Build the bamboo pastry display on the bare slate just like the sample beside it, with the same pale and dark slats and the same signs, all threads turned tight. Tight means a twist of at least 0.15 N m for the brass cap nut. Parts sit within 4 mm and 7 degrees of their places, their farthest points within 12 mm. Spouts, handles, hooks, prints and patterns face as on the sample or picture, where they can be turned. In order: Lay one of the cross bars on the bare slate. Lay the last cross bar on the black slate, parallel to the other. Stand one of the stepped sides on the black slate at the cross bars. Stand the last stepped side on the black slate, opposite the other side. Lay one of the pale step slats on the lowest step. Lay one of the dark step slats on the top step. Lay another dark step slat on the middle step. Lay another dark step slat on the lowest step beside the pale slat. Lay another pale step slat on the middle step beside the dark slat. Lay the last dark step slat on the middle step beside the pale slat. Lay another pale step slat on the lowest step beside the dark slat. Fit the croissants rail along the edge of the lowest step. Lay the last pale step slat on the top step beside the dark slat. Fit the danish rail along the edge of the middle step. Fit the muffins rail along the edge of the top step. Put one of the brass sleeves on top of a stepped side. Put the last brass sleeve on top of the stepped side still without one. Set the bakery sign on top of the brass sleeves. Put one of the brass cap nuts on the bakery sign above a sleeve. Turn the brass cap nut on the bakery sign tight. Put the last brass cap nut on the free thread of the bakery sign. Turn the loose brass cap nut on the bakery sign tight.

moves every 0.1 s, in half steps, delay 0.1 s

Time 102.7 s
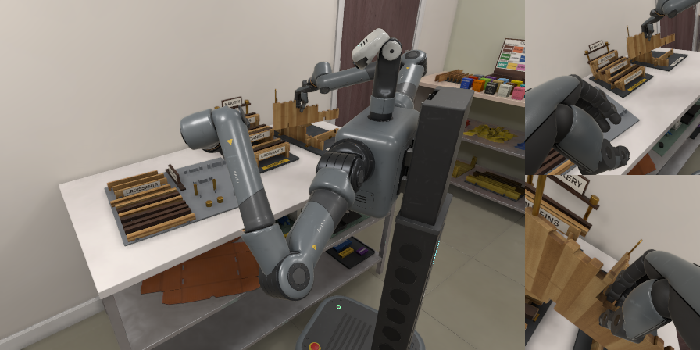C529 R538626643491600501453495588005t518536623i524558625m506557624r487555621e637567584 L477600457539589525523517404029t517476623i526430625m506430624r485430621e504628380

hold
hold
hold
hold
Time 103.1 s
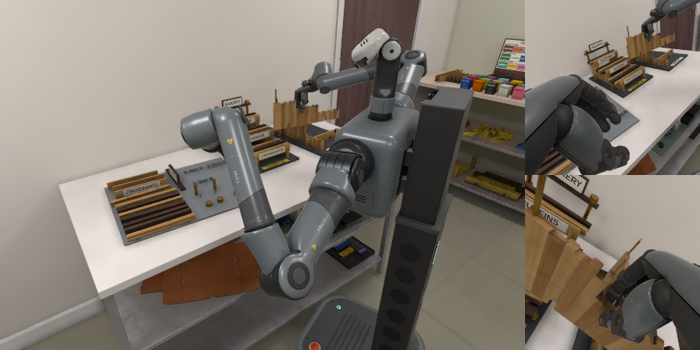C529 R539627643491600501453495588005t518536623i524558625m506557624r487555621e637567584 L478600457539589525523517404029t517476623i526430625m506430624r485430621e504628380

R503476507500504500500
R511452518500512500500
R524442552500532500500
R539448588500554500500
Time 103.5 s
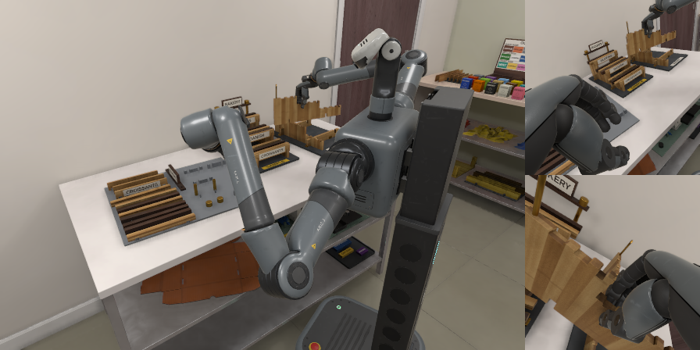C529 R540622645492600501456495590005t518536623i524558625m506557624r487555621e637566583 L477600458539589525522517404029t517476623i526430625m506430624r485430621e504628380

R550472612500568500500
R556494624500574500500
R557510622500576500500
R553516619500576498500
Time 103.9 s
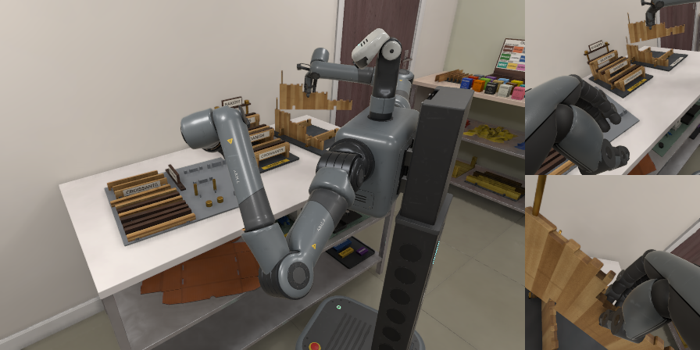C529 R549615667493600504500496600005t518536623i524558625m506557624r487555621e631585594 L478600458539589525522517404029t517476623i526430625m506430624r485430621e504628380

R550526614502572498500
R545540607502568498500e388530526
R539554590501558496500e389518514 L500500498
R529562569503544496500e396516507
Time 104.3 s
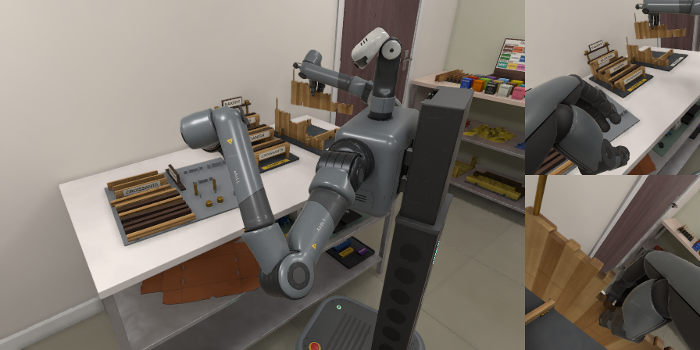C529 R561622694497600506555496583005t518536623i524558625m506557624r487555621e609598602 L477600458539589525523517404029t517476623i526430625m506430624r485430621e505628380

R523570550503532496500e415520495 L500500498
R516572532502520498500e434520495
R511562517502512498500e461522492
R503544507t504535482m500491496r500493496
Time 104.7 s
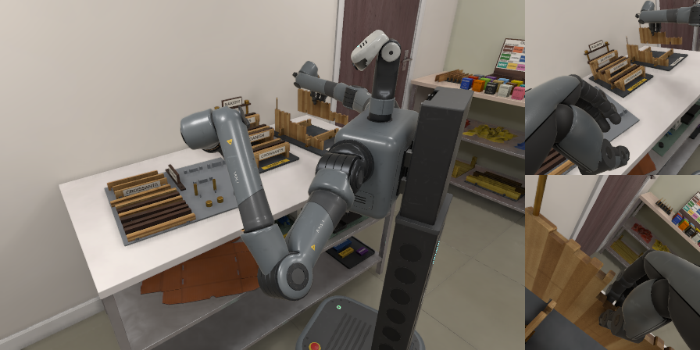C529 R565637704500600507572496570005t518536623i524558625m506557624r487555621e590602602 L477600458539589525523517404029t517476623i526430625m506430624r485430621e504629380

R502522502
hold
hold
Rr500495497
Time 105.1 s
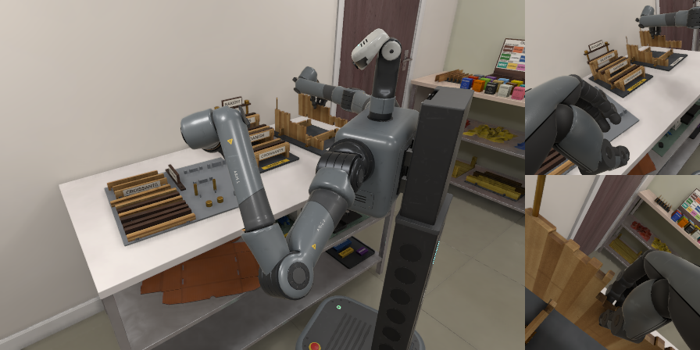C529 R566642705500600507572495569005t518536623i524558625m506557624r487554620e588604601 L478600458539589525522517404029t517476623i526430625m506430624r485430621e504628380

R500500500
R500504500502498502500
R500506500503496505500
R502506498503494505500
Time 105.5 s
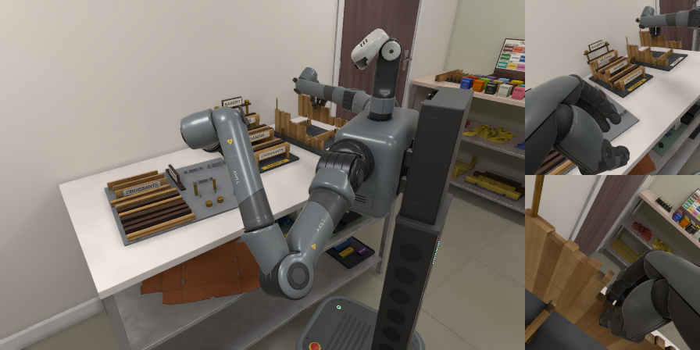C529 R565643705499600508572495569005t518536623i524558625m506557624r487555620e589604601 L477600458539589525522517404029t517476623i526430625m506430624r485430621e504628380

R502506498
R500508498502498502500
R498508498 L498500500
R500510498
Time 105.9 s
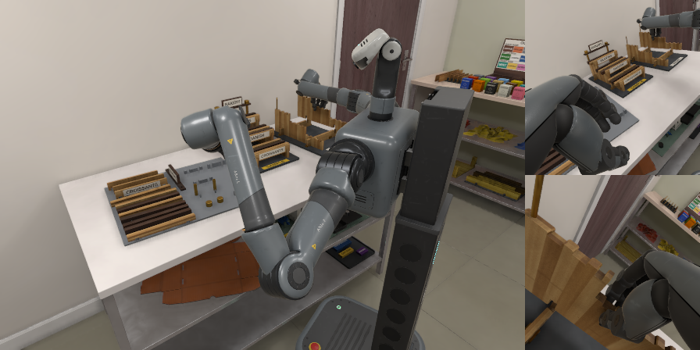C529 R566645705497599510570495571005t517536623i524558625m506557624r487555620e594606602 L478600458539589525522517404029t517476623i526430625m506430624r485430621e504628380

R500508500
R500508500
R498508498
R500510498
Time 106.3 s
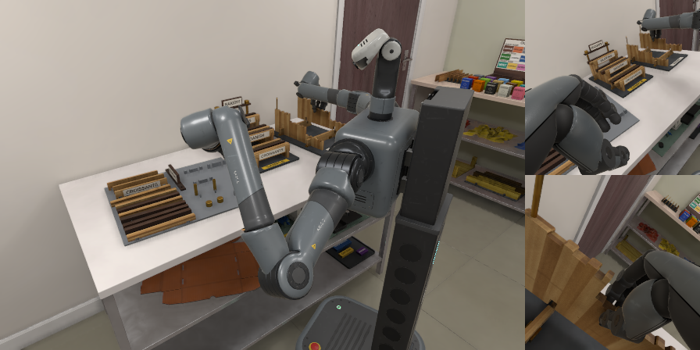C529 R566647705497599510570495571005t517536623i524558625m506557624r487555620e594607602 L477600458539589525522517404029t517476623i526430625m506430624r485430621e504628380

R500510500
R500510500r500496498
R500510500
R500512500
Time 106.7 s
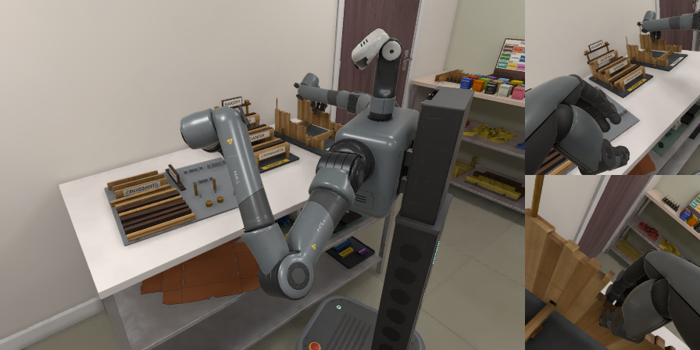C529 R566650705497599510570495571005t517536623i524558625m506557624r487555620e594608602 L477600458539589525522517404029t517476623i526430625m506430624r485430621e504628380

R500512500
R500510500
R500510498
R500514498
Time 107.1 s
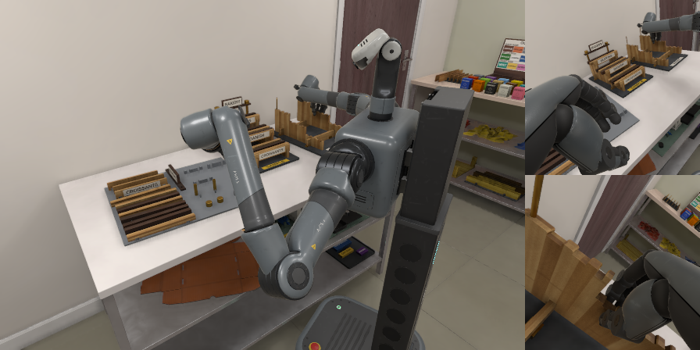C529 R566651705497599510570495571005t517536623i524558625m506557624r487555620e594609601 L477600458539589525522517404029t517476623i526430625m506430624r485430621e504628380

R500518500
R500524500
R500502502
hold
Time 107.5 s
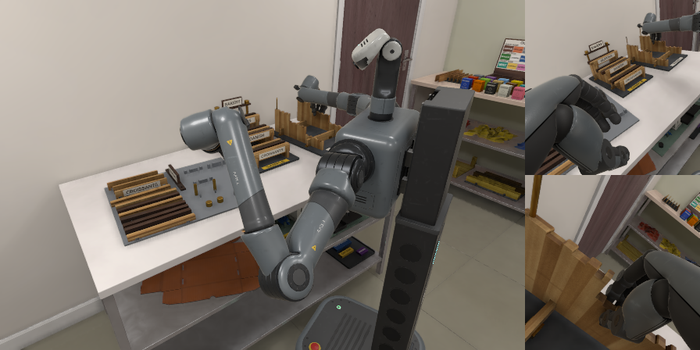C529 R565652704497599511570495571005t517536623i524558625m506557624r487555620e594609601 L477600457539589525522518404029t517476623i526430625m506430624r485430621e504628380

hold
hold
hold
R500502500
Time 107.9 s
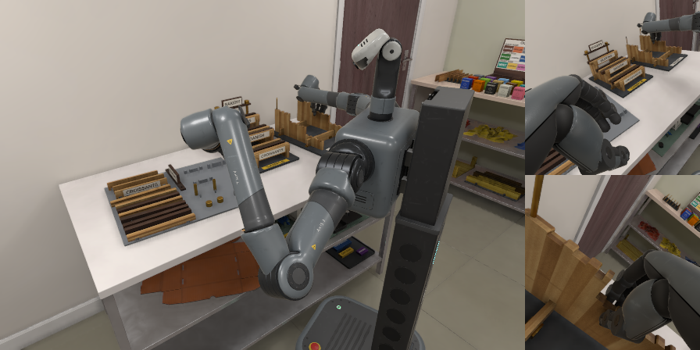C529 R566651705497599510570495571005t517536623i524558625m506557624r487555620e594609601 L477600457539589525522517404029t517476623i526430625m506430624r485430621e504628380

R500504500
R500508500500502498500
R498512500501504496500
R498518500
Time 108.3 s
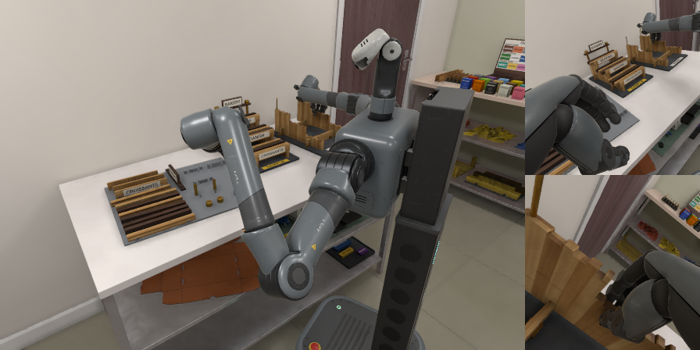C529 R566652705498599510571494570005t517536623i524558625m506557624r487556620e593609601 L478600457539589525522517404029t517476623i526430625m506430624r485430621e504628380

R500522500
R500528500
R501504504500500500500
R501504504498500500500t505536481m500489495r500497499
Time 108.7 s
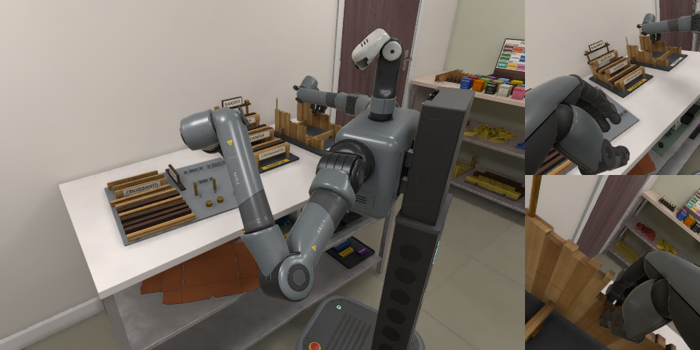C529 R565652704498599511571493570005t517536623i524558625m506557624r487556620e592610601 L478600457539589525522518404029t517476623i526430625m506430624r485430621e504628380

hold
R498504500
hold
hold
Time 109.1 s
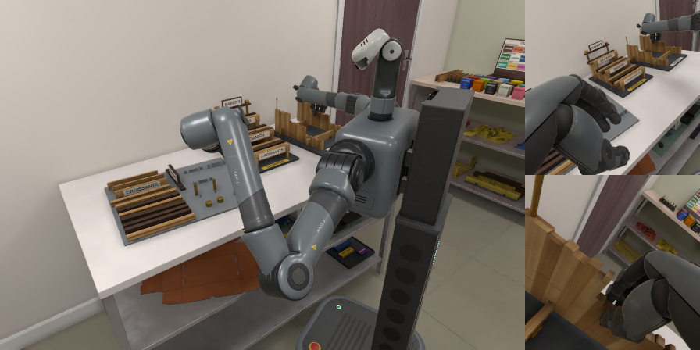C529 R565651705499599511571494570005t517536623i524558625m506557624r487556620e592609601 L477600457539589525522517404029t517476623i526430625m506430624r485430621e504628380

hold
R500508500500502500500
R500514500498504500500
R500518502498504500500
R500522502
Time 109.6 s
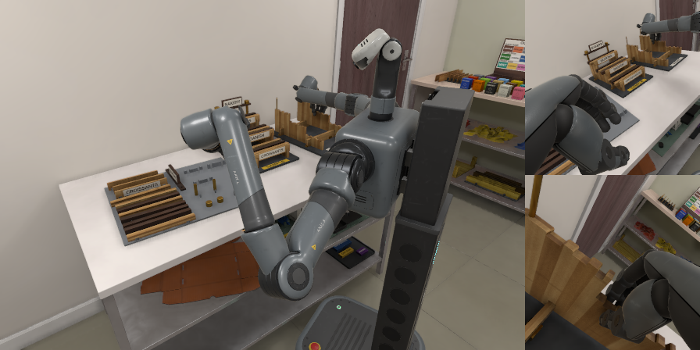C529 R565652705499599511572493569005t517536623i524558625m506557624r487556620e591609601 L478600457539589525522517404029t517476623i526430625m506430624r485430621e504628380

R500528502
R502532502
R501504504
hold
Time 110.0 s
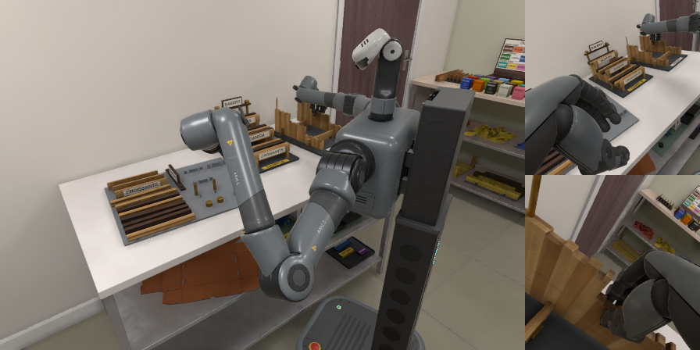C529 R565652704499599511572493569005t517536623i524558625m506557624r487557620e590609601 L478600457539589525522518404029t517476623i526430625m506430624r485430621e504628380

hold
hold
hold
hold
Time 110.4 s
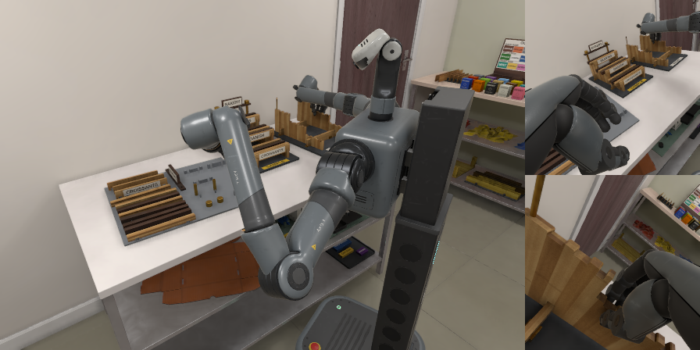C529 R566651705499599510573494569005t517536623i524558625m506557625r487557621e590609601 L478600457539589525522517404029t517476623i526430625m506430624r485430621e504628380

R500502500
hold
hold
R500500500
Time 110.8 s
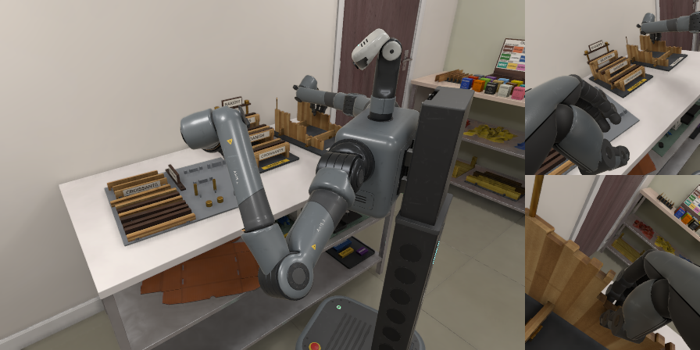C529 R565651705499599510573494569005t517536623i524558625m506557625r487557621e590609601 L478600457539589525522517404029t517476623i526430625m506430624r485430621e504628380

hold
hold
R500498500
R500496500
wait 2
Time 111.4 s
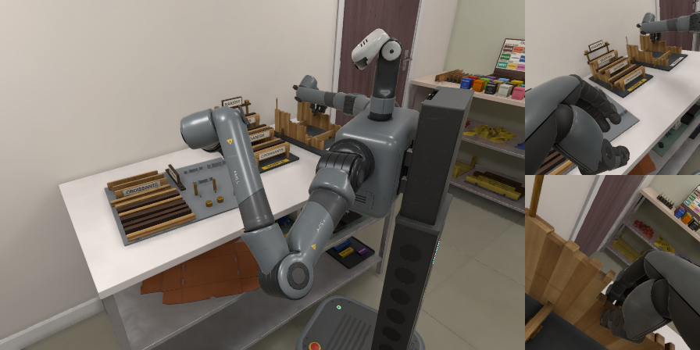C529 R565651705499600510573494569005t517536623i524558625m506557625r487557621e590609601 L477600458539589525522517404029t517476623i526430625m506430624r485430621e504628380

hold
hold
R500496500
hold
R500496500
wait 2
R500496500502502498500
R498496500
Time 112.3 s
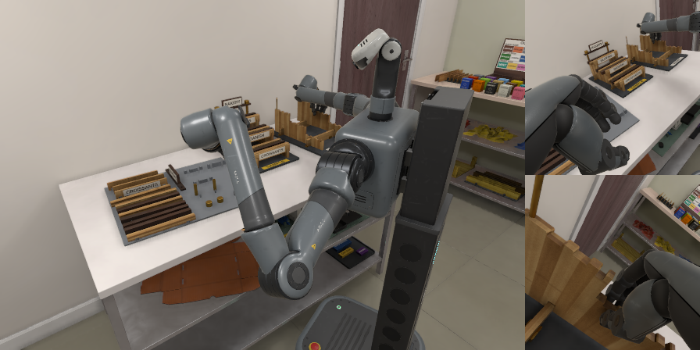C529 R566651705499599510573494568005t517536623i524558625m506557625r487557621e590609601 L477600458539589525522517404029t517476623i526430625m506430624r485430621e504628380

R498496500502502498500
hold
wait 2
R500502500
R500506500502502500500
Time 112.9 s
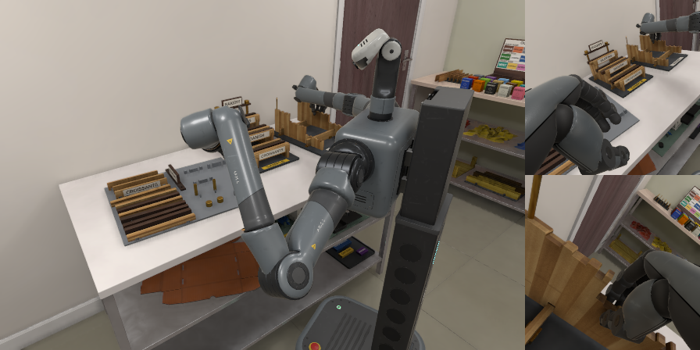C529 R565651705500599511573492567005t517536623i524558625m506557625r487557621e589609601 L477600458539589525522517404029t517476623i526430625m506430624r485430621e504628380

R500510498
R500512498502502500500
R500514500
R500514502
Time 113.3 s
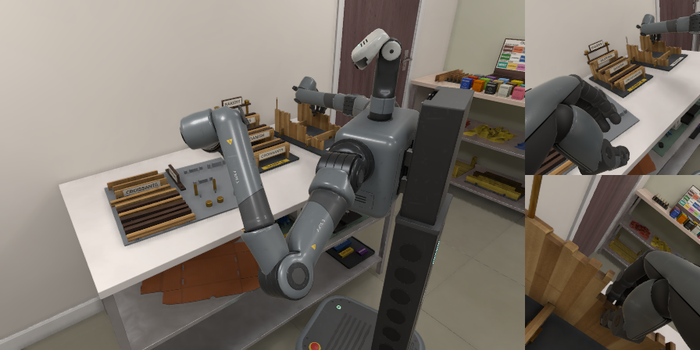C529 R565652705500599513574491566005t517536623i524558625m506557625r487557621e590610601 L477600457539589525522517404029t517476623i526430625m506430624r485430621e504628380

R500512500
R500512500
R500512500
R500510500
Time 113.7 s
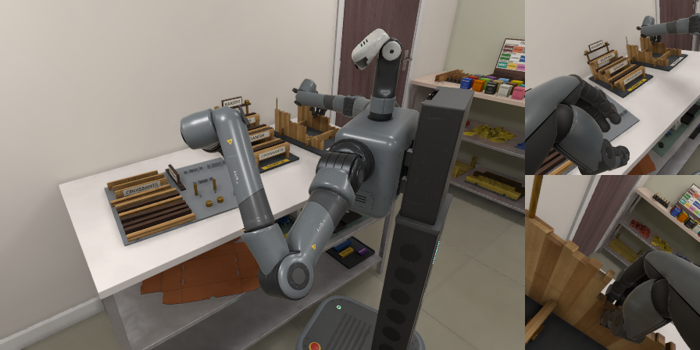C529 R565655705500599513574491566005t517536623i524558625m506557625r487557621e590611601 L477600458539589525522517404029t517476623i526430625m506430624r485430621e504628380

hold
hold
hold
R500500500
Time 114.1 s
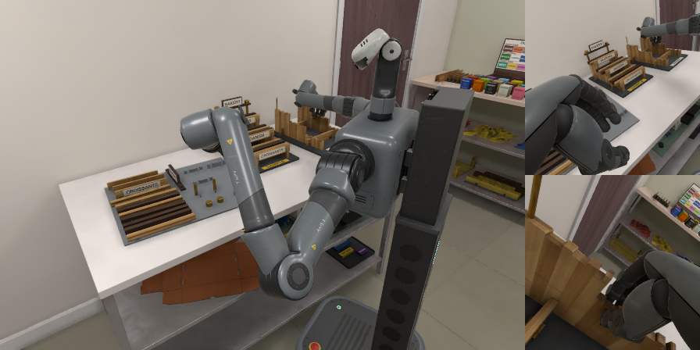C529 R565656705500599513574491566005t517536623i524558625m506557625r487557621e589612600 L477600457539589525522517404029t517476623i526430625m506430624r485430621e504628380

hold
hold
hold
R500498500
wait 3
Rt506535483i498479491m500489494r500495498
R500500500t503517493i499490496m500494497r500498499
Rt500499500i500500499m500499500r500501500
Ri500501500m500501500
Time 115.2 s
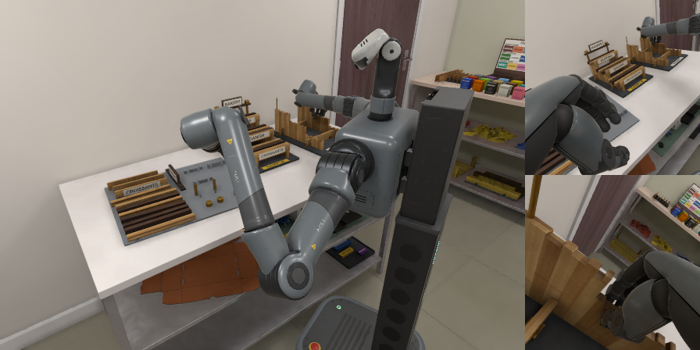C529 R565656705500599513574491566006t517536623i525559625m506558625r487557621e590612600 L477600458539589525522517404029t517476623i526430625m506430624r485430621e504628380

Rt500499500i500502500m500502500r500502500
Rt500499500i500502500m500503500r500503500
Rt500498500i500503500m500503500r500504500
Rt500494500i501506500m500506500r499506500
Rt500495500i500504500
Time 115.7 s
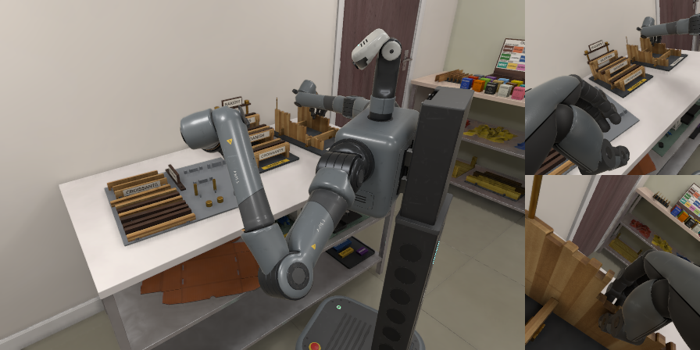C529 R565656705500599513574491566011t517533623i525561625m506560625r486560621e590612600 L477600458539589525522517404029t517476623i526430625m506430624r485430621e504628380

hold
hold
R500490500r500501500 L498490510502502502500
R500476500 L495472525501504504500
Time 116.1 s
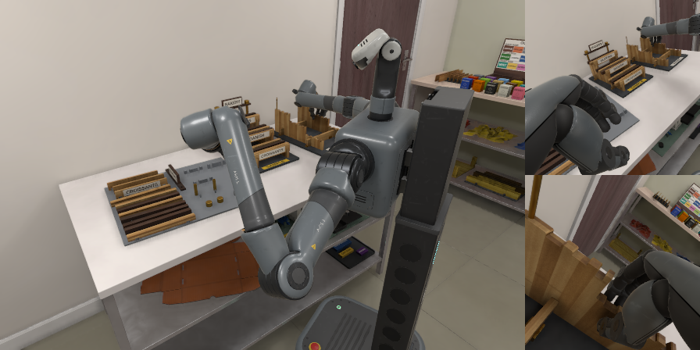C529 R565656705500599513574491566021t517528623i525566625m506566625r486565621e589612600 L477600458539589525522517404029t517476623i526430625m506430624r485430621e504628380

R500462502 L490448547502510509500
R500454502 L486428569505514513500
R500450500 L483414582507516514500
R502452500i500499500m500499500 L482410586509516514500
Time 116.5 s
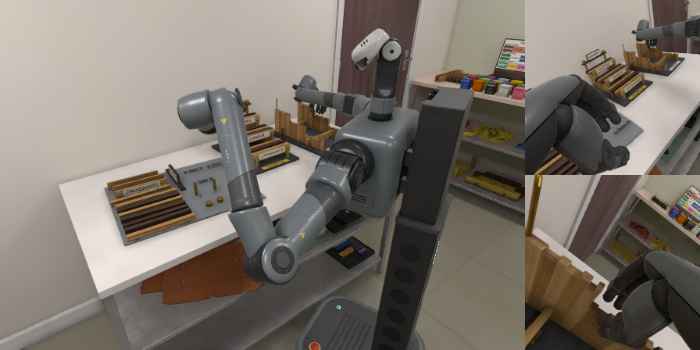C529 R565649705500599513574491566021t517528623i525566625m506566625r486566621e590609601 L475589467535591524515520403029t517476623i526430625m506430624r485430621e495616382

R496456497500498500500t500501500r500499500 L484420576509514514500
R487464491t500506499i500496499m500497499 L488438557508510510500e486402518
R482470488500498498500t500501500i500499500m500499500 L491452545507508507500e504410509
R480472488500498498500t500505499i500497499m500498499 L490456539507506507500e501428515
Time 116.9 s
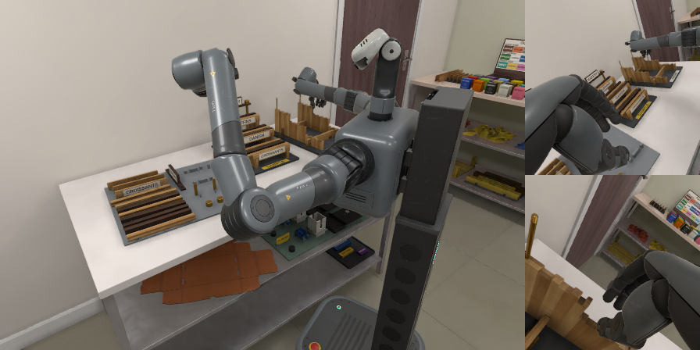C529 R564640704500599513574491567019t517529623i525564624m506565625r486565621e591605602 L472573483529592525502525403030t517476623i526430625m506430624r485430621e487592387

R473476484500496498500t500498501i500501500m500501500 L488452540509508508500e467474540
R464482478502494498500 L486444550509510508500e432516574
R452488474503494496500i500502501 L484440558509510508500e423522597
R452492476501494496500 L484432566510512510500e433504609
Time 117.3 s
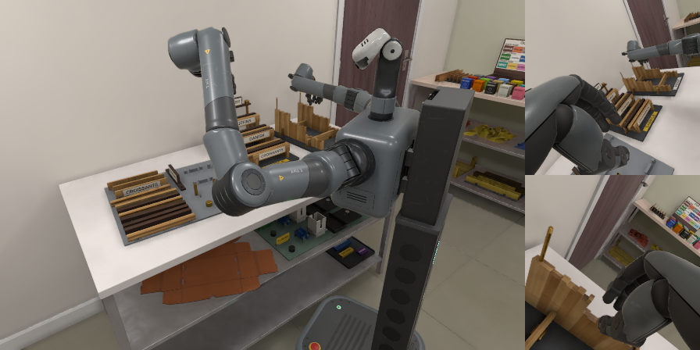C529 R558634700501599514571489569017t517530623i525563624m506564624r486565621e591604602 L469562492525593528494530405030t517476623i526430625m506430624r485430621e480585396

R461492480 L485420574512514513500e448476616
R477494485500496498500 L486414579512514513500e464458615
R489498492 L487418575512514513500e481452604
L490434559510512510500
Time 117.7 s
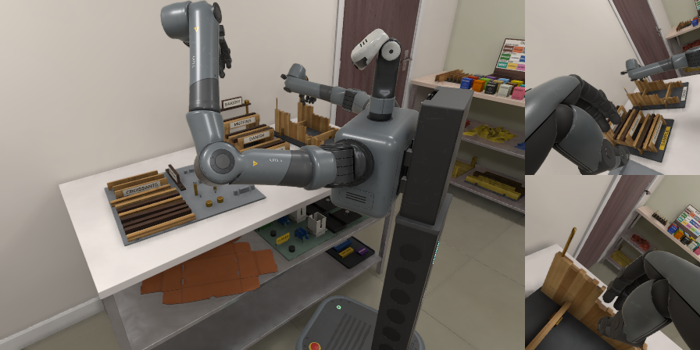C529 R550633696503599515569487572019t517529624i525564625m506565624r486565621e590605602 L465546508521592532482536408030t517476623i526430625m506430624r485430621e469581421

L492454539507508506500
L494474521505504503500
L494488507
hold
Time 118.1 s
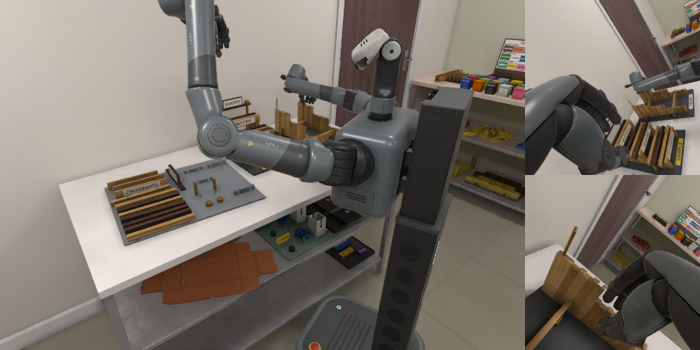C529 R550633696503599515569487572019t517529624i525564625m506565624r486565621e590605602 L464536518519592534475538411030t517476623i526430625m506430624r485430621e468573434

L500500498
hold
hold
hold
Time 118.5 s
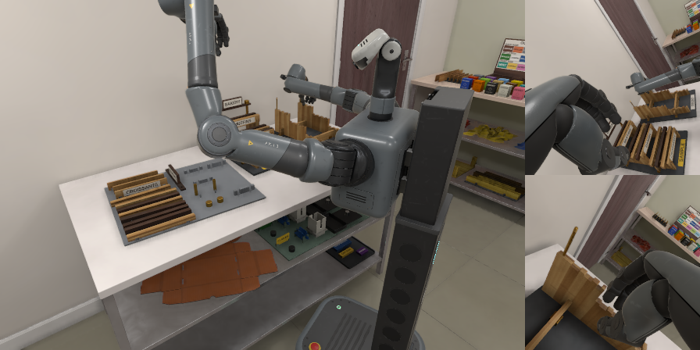C529 R550633696503599515568487572019t517529624i525564625m506565624r486565621e590605602 L463535518519592535474539412030t517476623i526430625m506430624r485430621e468573435

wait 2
B498500503
B491500514
R502500500 L500500498 B481499532
R501496496 L504498491 B470499550
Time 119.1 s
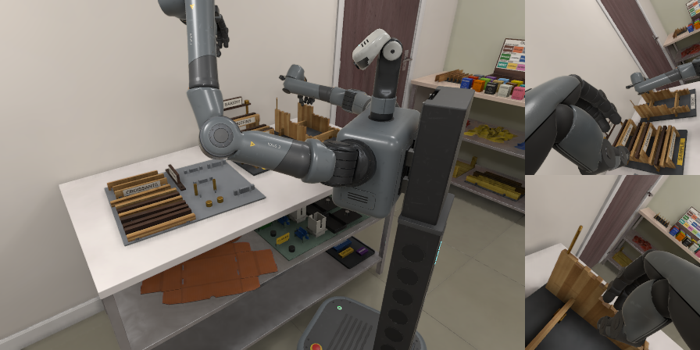C529 R547634694503599515567487573019t517529624i525564625m506565624r486565621e590605601 L464536515518592535476539411030t517476623i526430625m506430624r485430621e470573432

R498490489 L506496483 B462498562
B458497567
R501498496 B457497570
B458497566
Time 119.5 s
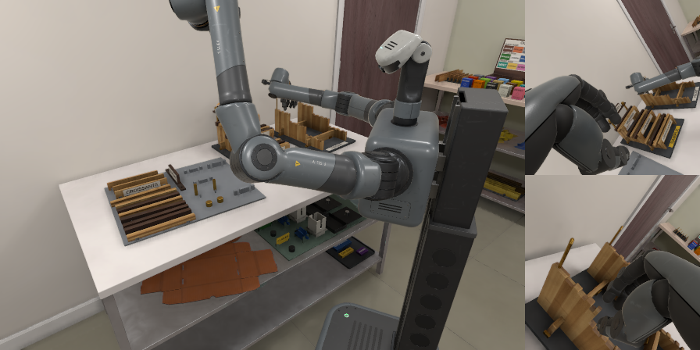C529 R524633677500599516554487583019t517529624i525564625m506565624r486565621e580605592 L471535486512592538491539409030t517476623i526430625m506430624r485430621e491574405

B463498557
R501502504 B470498545
R501502504 B480499531
L495502505 B491499514
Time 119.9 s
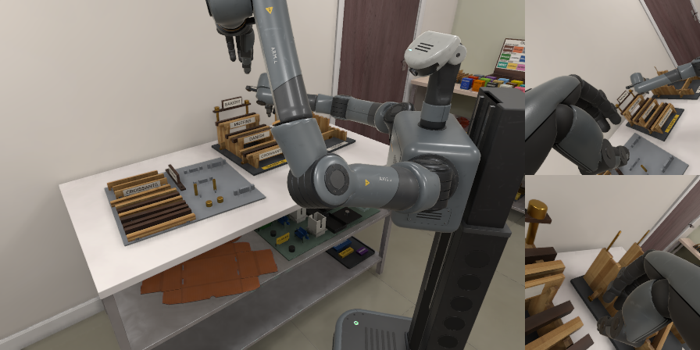C529 R501633653497599515538487592019t517529624i525564625m506565624r486565621e573605581 L487535455504592540508540409030t517476623i526430625m506430624r485430621e519574381

R501506506 L492502509 B498500506
B501500513
B501500529
R497494493 B500500545
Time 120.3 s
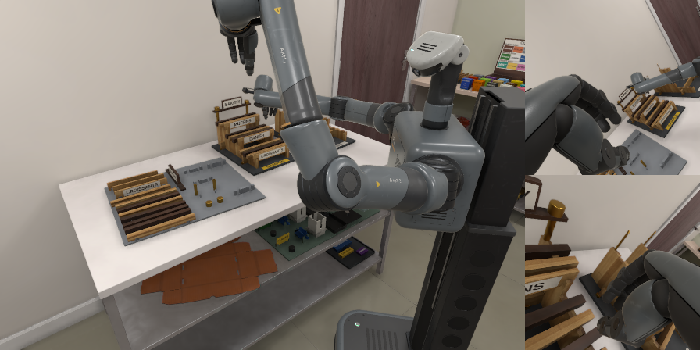C529 R496634650497599515535487593019t517529624i525564625m506565624r486565621e572605579 L487535453503592539511539409030t517476623i526430625m506430624r485430621e524574378

R496492489 L503500486 B499500556
L500500488 B500500564
R498500500 B500500570
R498502502 B500500573
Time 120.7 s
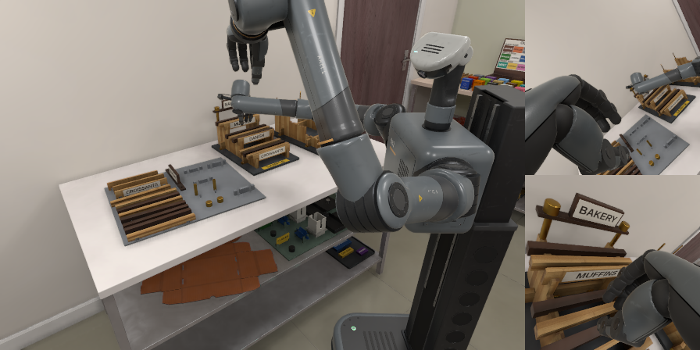C529 R465633625494599514518487597019t517529624i525564625m506565624r486565621e553605570 L490535429496592540527539412030t517476623i526430625m506430624r485430621e537574364

L502500502 B500500577
B500500578
B500500576
B500500571
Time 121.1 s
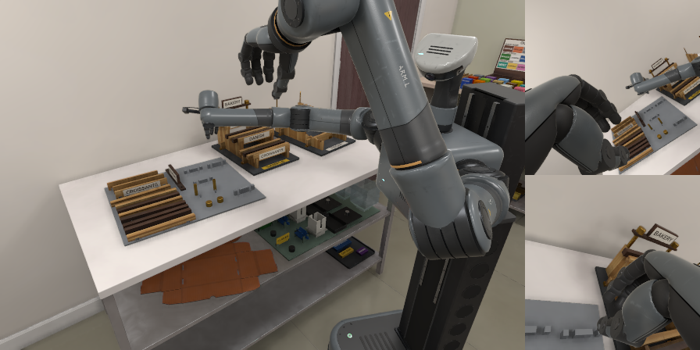C529 R431633586491599513496487599019t517529624i525564625m506565624r486565621e530605552 L500535401487592538546539420030t517476623i526430625m506430624r485430621e560574348

B500500565
B500500557
R502500502 B500499546
R502500502 L500500502 B500499534
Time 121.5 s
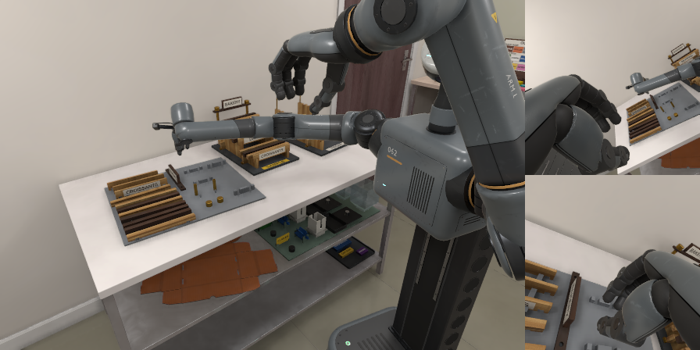C529 R411633549489599511477487597019t517529624i525564625m506565624r486565621e513605533 L513535380480592535560539430030t517476623i526430625m506430624r485430621e583574339

R501500504 B500499522
R501500506 B500499510
R500500508 L497498505
hold
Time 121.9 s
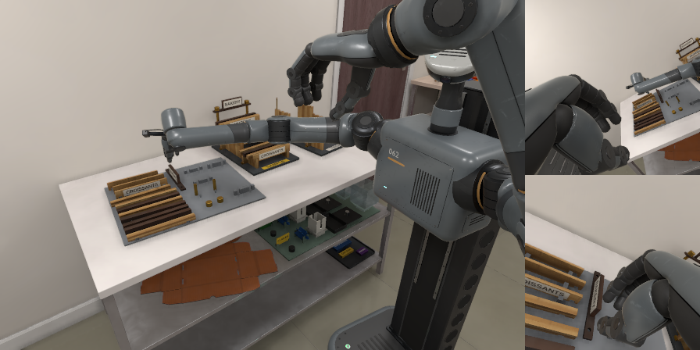C529 R406633537488599510472487595019t517529624i525564625m506565624r486565621e508605525 L518535374478592534564539434030t517476623i526430625m506430624r485430621e593574336

L500500502
R500500498
hold
hold
